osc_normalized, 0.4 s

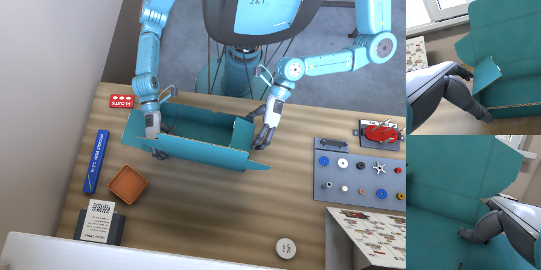R 484 -354 16, 48 40 -78, 86 -38 34, 42, tips 29 24 123, 19 82 125, 4 79 125. L 477 -84 78, 20 -53 -82, -97 0 -24, 96, tips 15 10 124, 21 -103 125, 4 -103 125. Base. Camera 785 -275 969, -33 4 -94, 11 99 0

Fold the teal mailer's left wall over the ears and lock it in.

[0.000, 0.000, 0.000, 0.000, 0.000, 0.000, -0.06, 0.000, 0.000, 0.000, 0.000, 0.000, 0.000, 0.000, 0.000, 0.000, 0.075, -0.119, 0.024, 0.319, 0.062, 0.001, -1.00, 0.000, 0.000, 0.000, 0.000, 0.000, 0.000, 0.000, 0.000, 0.000, 0.000, 0.000, 0.000]
